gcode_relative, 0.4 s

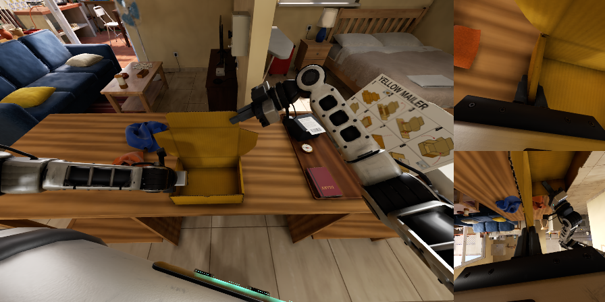R 473 84 1066, -14 82 -55, -95 -26 -15, 3. L 361 274 825, 49 14 -86, 26 -97 -1, 9. Base. Head 14 50. Camera 114 18 1348, 63 15 -76, 24 -97 0

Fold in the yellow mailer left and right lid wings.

T1 G91 G1 X-20.4 Y-5.2 Z-14.5 A15.2 B-43.1 C-6.4 S0.0
T2 G91 G1 X0.0 Y0.0 Z0.0 A0.0 B0.0 C0.0 S0.0
